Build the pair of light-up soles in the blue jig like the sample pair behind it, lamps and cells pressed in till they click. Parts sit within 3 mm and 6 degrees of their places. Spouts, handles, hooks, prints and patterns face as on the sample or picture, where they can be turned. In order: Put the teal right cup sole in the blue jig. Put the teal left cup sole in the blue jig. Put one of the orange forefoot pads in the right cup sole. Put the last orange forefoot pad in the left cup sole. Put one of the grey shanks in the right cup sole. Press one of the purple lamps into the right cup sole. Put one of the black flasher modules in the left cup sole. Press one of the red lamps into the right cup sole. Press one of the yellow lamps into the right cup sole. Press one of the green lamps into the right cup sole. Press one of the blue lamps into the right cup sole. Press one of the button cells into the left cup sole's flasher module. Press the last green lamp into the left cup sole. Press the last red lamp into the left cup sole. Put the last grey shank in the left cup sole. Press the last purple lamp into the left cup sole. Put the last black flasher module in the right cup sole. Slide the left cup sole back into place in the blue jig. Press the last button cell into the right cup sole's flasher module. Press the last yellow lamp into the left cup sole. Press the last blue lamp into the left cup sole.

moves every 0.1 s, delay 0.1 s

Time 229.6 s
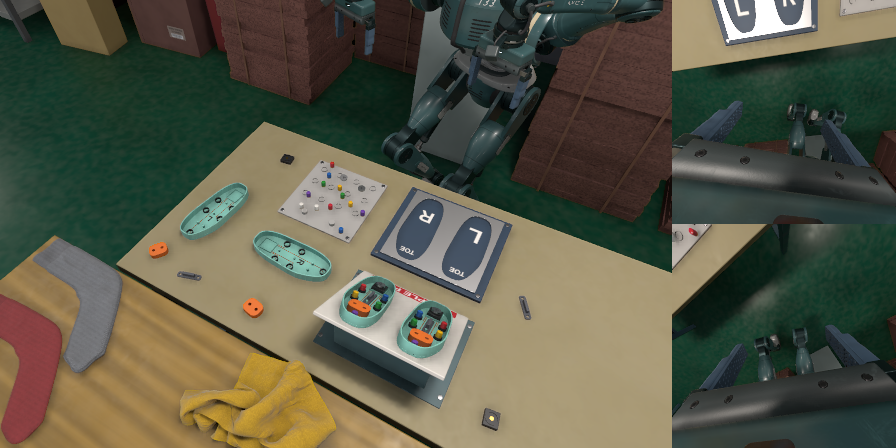C551 R510669551500600499436500577110e508627625 L588661476500600499436500577110e659616498

hold
B501499502
B504498508
B509495518
B515493527
B520490536
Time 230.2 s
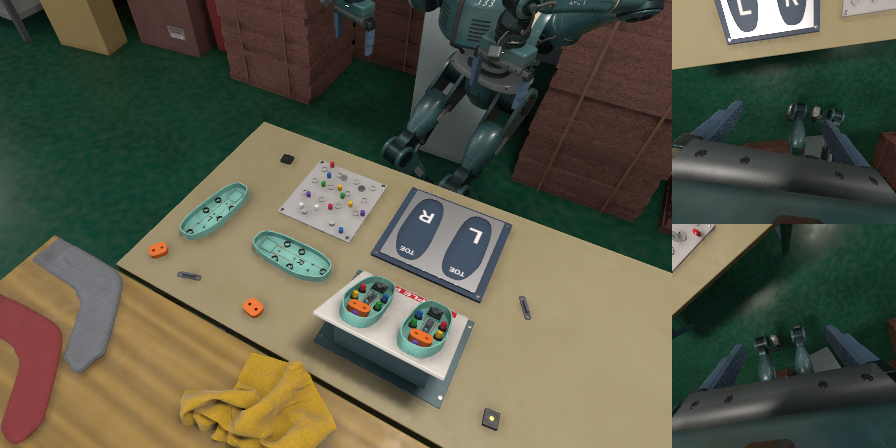C551 R510669548500600499435500576110e506627622 L589661475500600499434500575110e660616499

B524489544
B528487551
B532485558
B535483565
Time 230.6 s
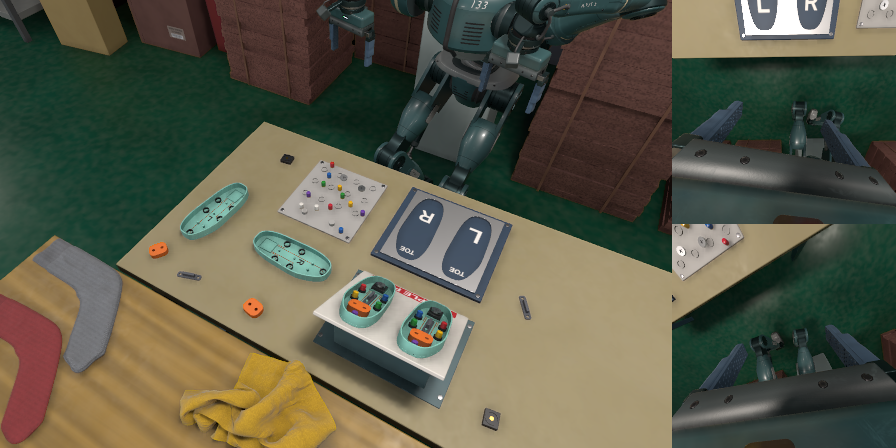C551 R508669533500600499426500567110e495627605 L596661470500600499425500567110e663616502

B538482571
B541482576
B544481580
B546480583
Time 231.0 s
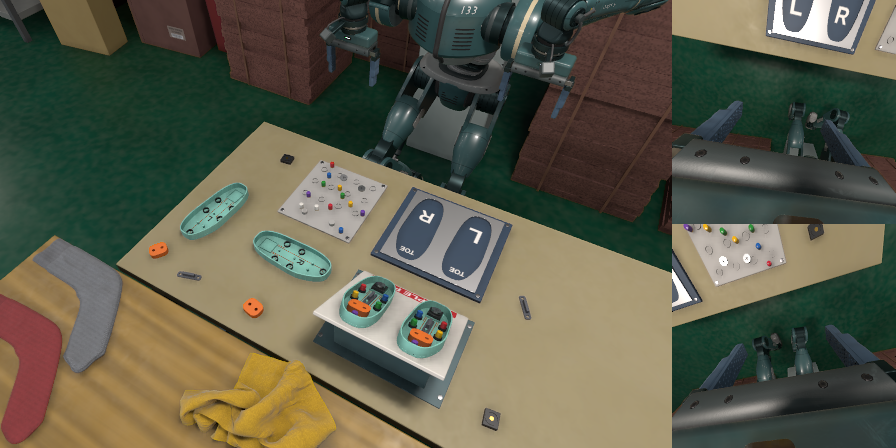C551 R508669507500600499414500551110e481627576 L607661463500600499414500550110e667616508

B547479584
B547479586
B547480586
B547480586
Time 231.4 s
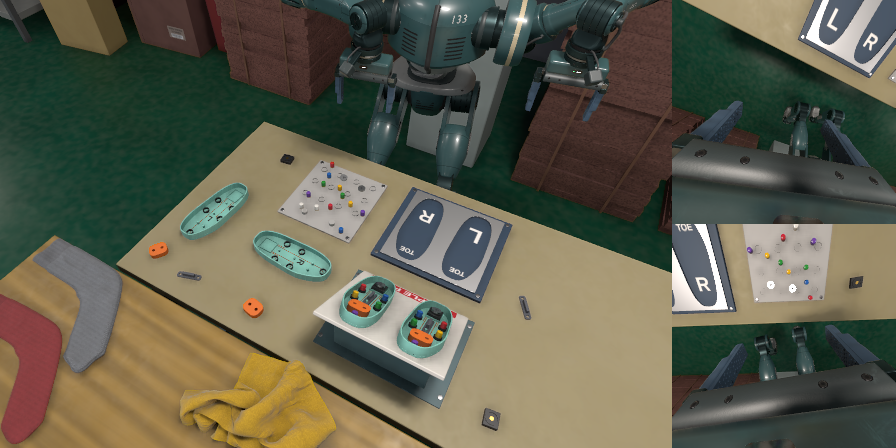C551 R516669477500600500404500529110e473627537 L622661458500600499404500528110e669616516

B546480584
B544480581
B543481578
B540482573
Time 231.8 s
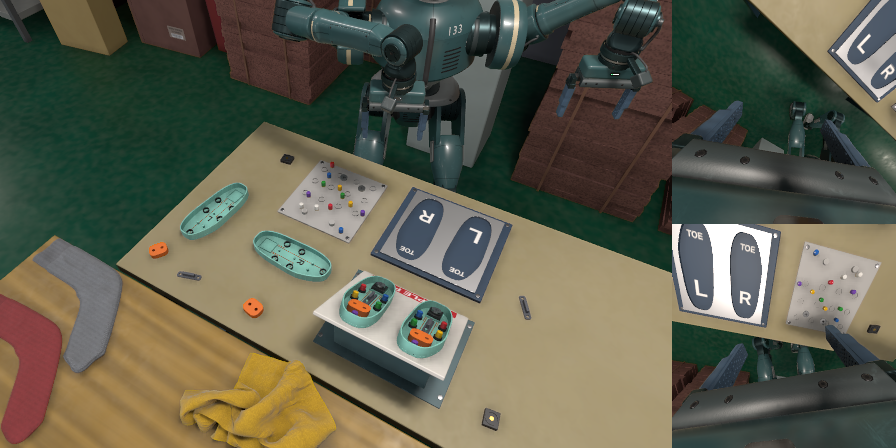C551 R531669449500600500400500505110e475627497 L639661457500600499400500504110e670616525

B537483568
B533485562
B530486555
B526488548
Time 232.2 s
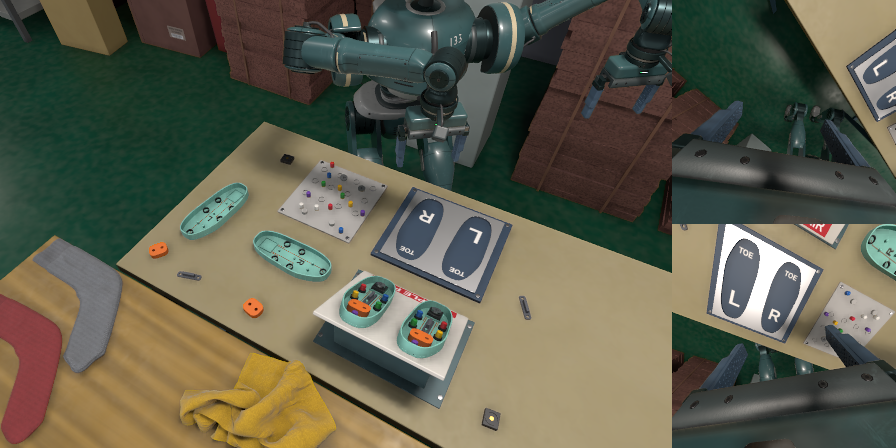C551 R548669430500600500401500485110e483627466 L652661459500600499401500484110e670616532

B521490540
B517492531
B512494522
B507496513
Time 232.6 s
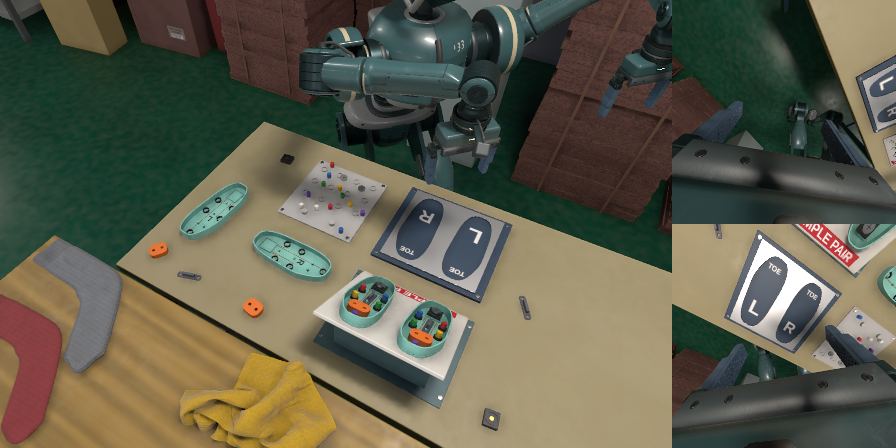C551 R560669420500600500404500473110e492627448 L660661461500600499404500472110e669616536

hold
hold
hold
hold
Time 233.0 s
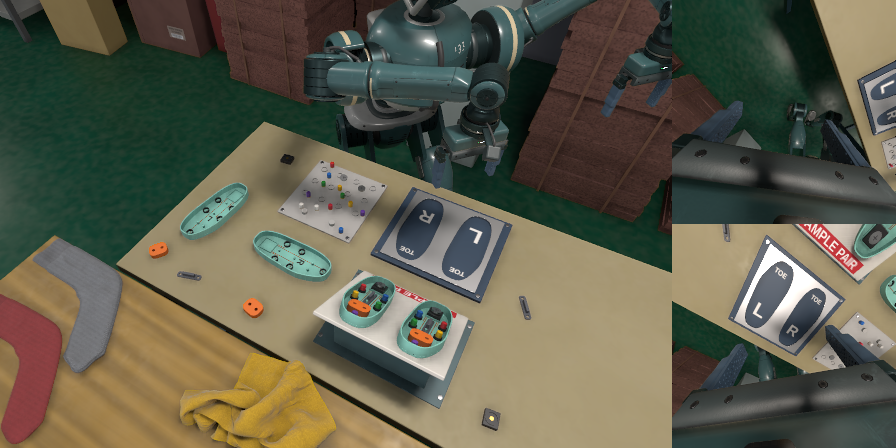C551 R562669419500600500404500471110e493627445 L661661462500600499405500470110e668616536

R494503499500505500484 L503500495
R485506498500511500500 L507500490
R472511495500520500500 L511500483
R462515494500529500500 L514500480
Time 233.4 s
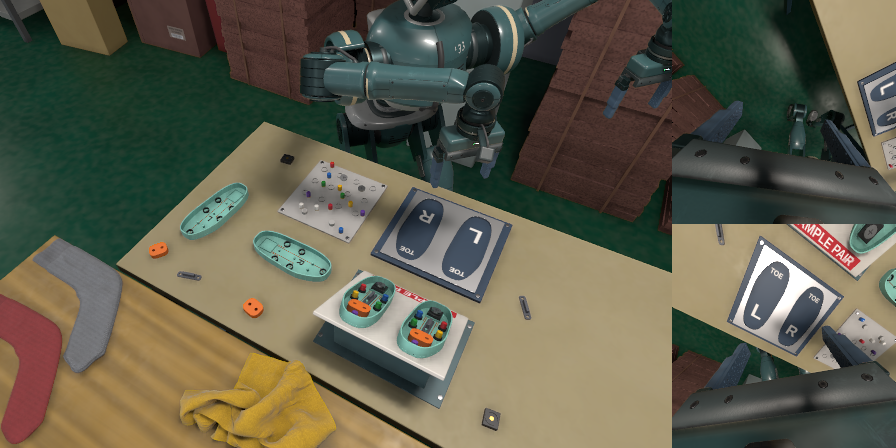C551 R560671418500600499403500478097e491627445 L663661460500600500405500470110e668616535

R455518493500534500500 L512500482500500501500
R453519492500536500500e460506510 L508500488
R452519492500536500500e461507512 L505500494500500500500
R452519493501536500500e463509513 L503500497
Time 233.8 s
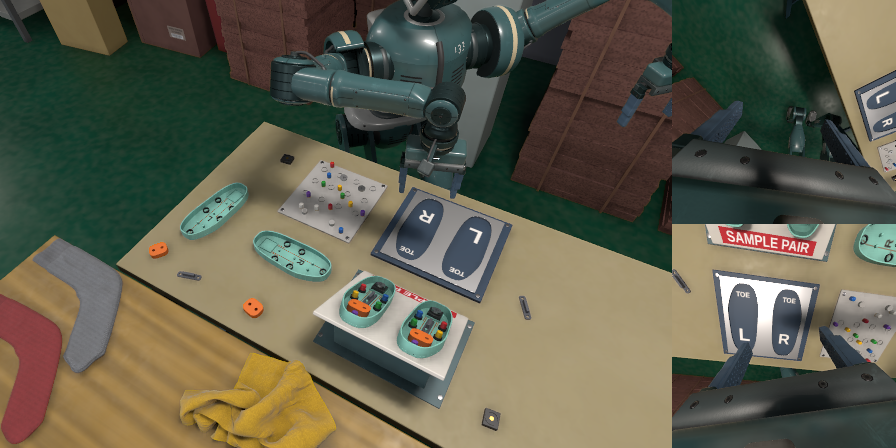C551 R543678415500600499403501523094e475630447 L668661453499600500405499470110e667616528

R452519493501537500500
R452519492500537501500
R452519493500536501500
R453519493500536500500
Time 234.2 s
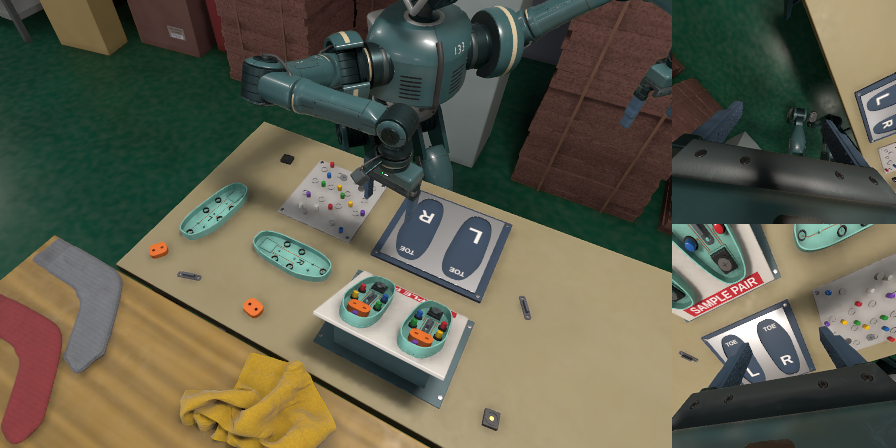C551 R523686412501600500427500569094e460635453 L668661452500600500405500470110e666616527

R453519492500536500500
R453519492500536501500e475513517
R452519493500537501500e477513517
R453519493500537501500e478518516
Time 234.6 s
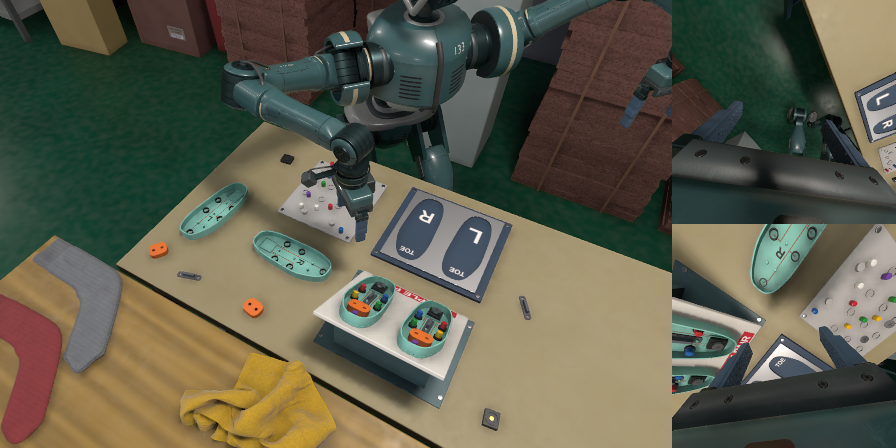C551 R503694409501600500471500596094e448642460 L668661452500600500405500470110e666616527

R453522493500536500500e479524515
R455524493500535500500
R461525493500533501500
R470525495500528501500e491518507
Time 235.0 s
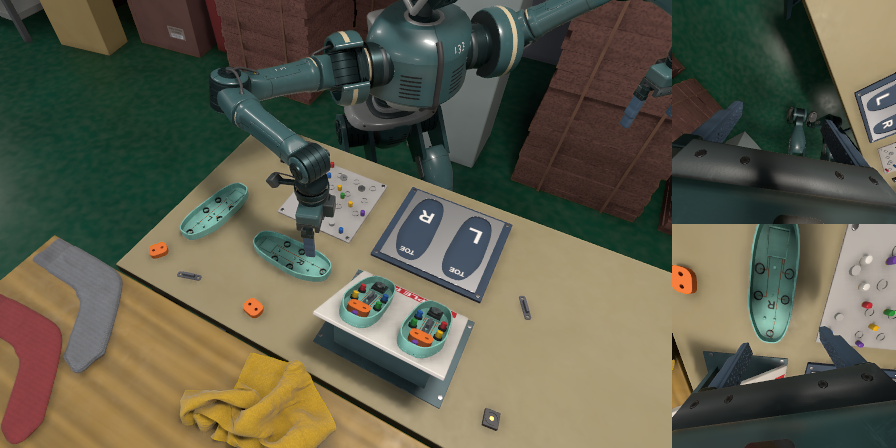C551 R484703406501600500523500597094e439650466 L668661452500600500405500470110e666616527

R482522497500520501500
R491517499500512500500
R498509499
R499505500 L500500500
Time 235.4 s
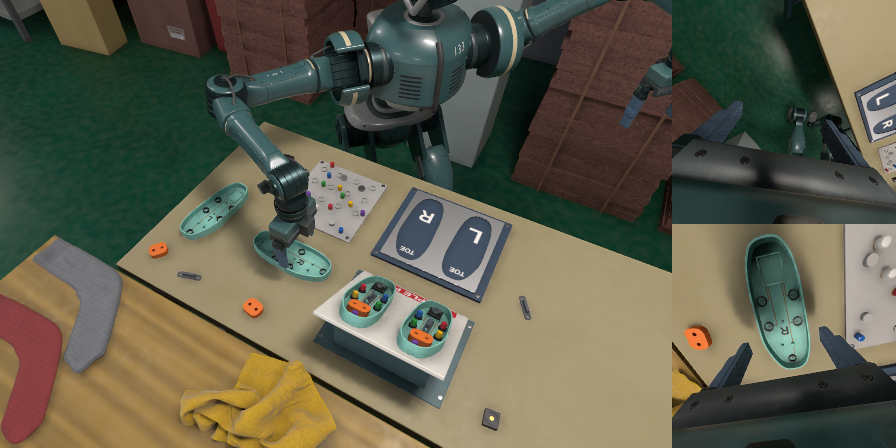C551 R475712405500600500552500585094e436655469 L668661453500600500405500470110e666616527

R500502500500500500500
hold
hold
hold
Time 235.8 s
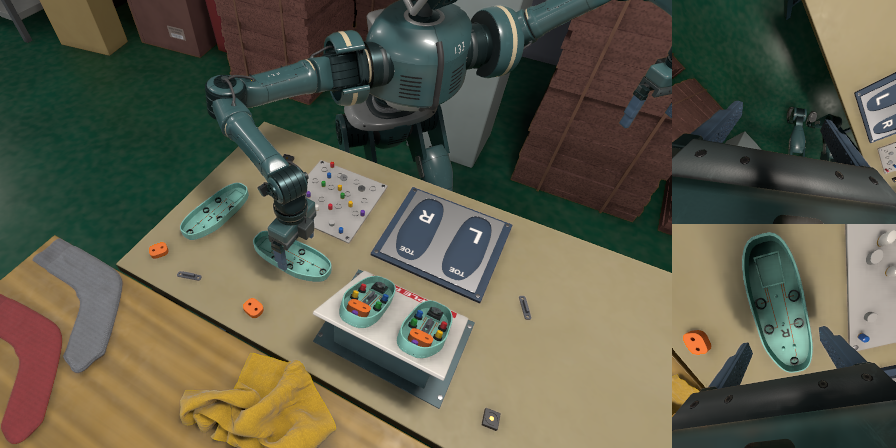C551 R475713405500600500553500585094e436656469 L668661452500600500405500470110e666616527

R500505501
R499512502
R499517502
R500517501
R500514500
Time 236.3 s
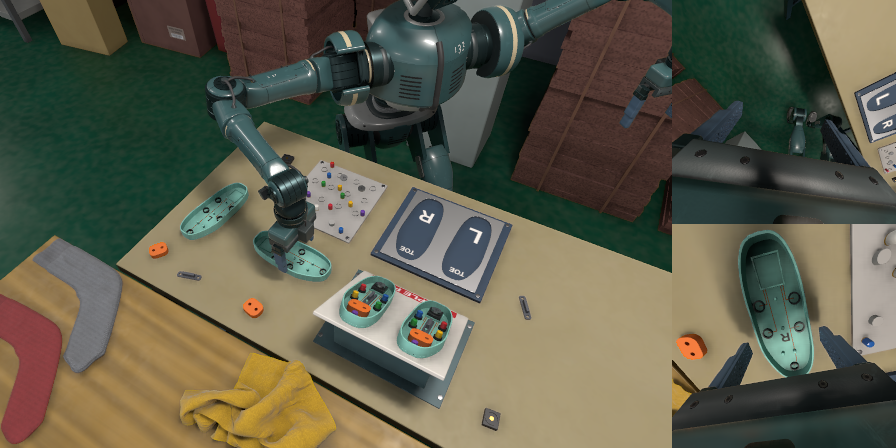C551 R474717405500600500553500585094e436657469 L668661453500600500405500470110e666616527

R500509500
R500504500
hold
R500500500
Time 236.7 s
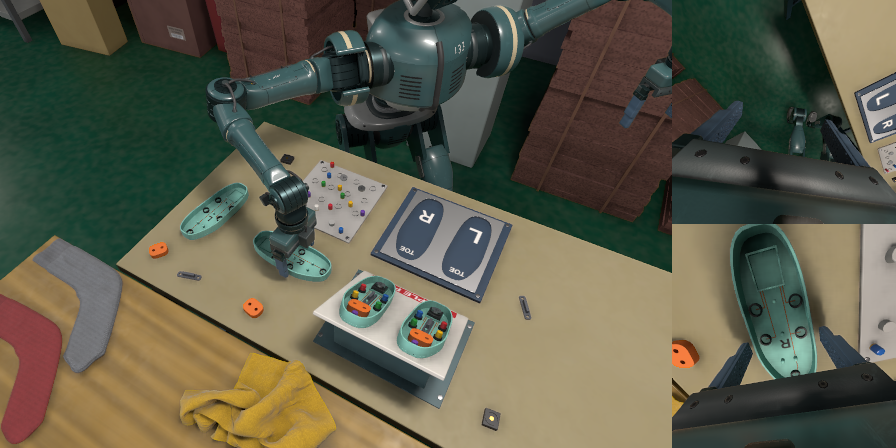C551 R474721405500600500553500585094e436658469 L668661452500600500405500470110e666616527

R500500500500501501475
hold
R500500500500500500500
hold
